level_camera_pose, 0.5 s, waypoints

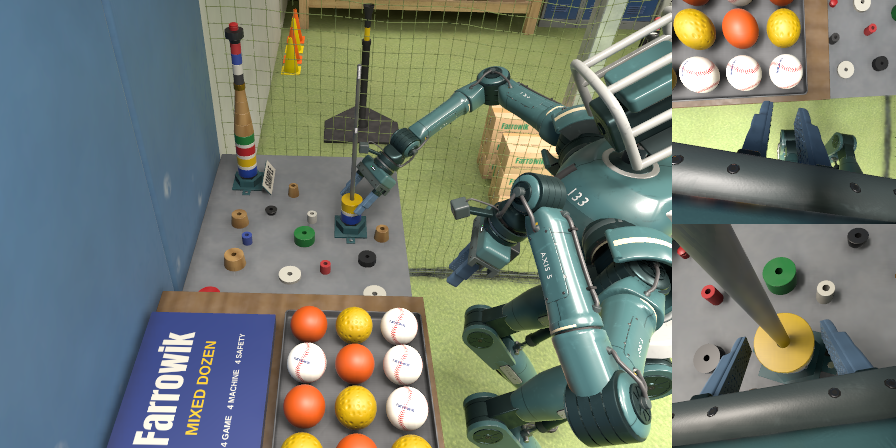R 66 935 1159, -64 71 -30, -42 0 91, 74. L 224 684 660, -40 91 11, 27 0 96, 24. Base. Camera 1030, 2 66 75, 100 -2 0
R517734540436571470458500591074 L556671415460591511527500596024 B500500500

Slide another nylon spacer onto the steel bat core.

R529726541436571470458500591074
